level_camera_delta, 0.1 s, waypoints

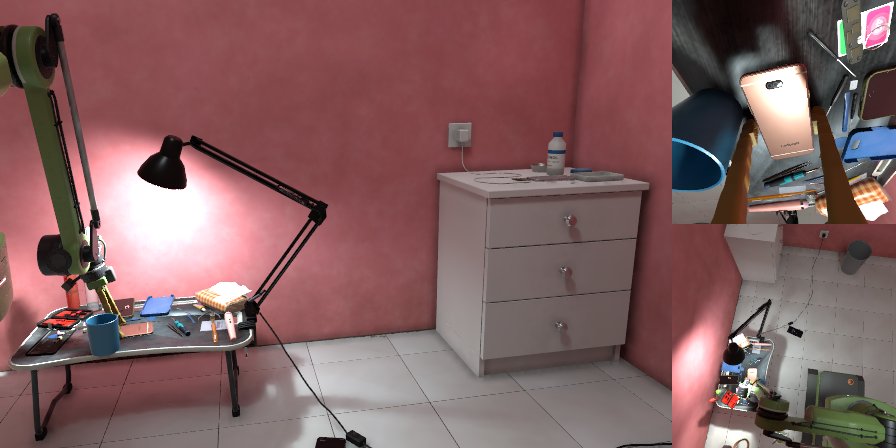R -601 596 1355, 25 96 8, -32 0 95, 77. Camera 859, 0 23 97, 100 2 0

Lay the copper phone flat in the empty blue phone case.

R500480505500500500493
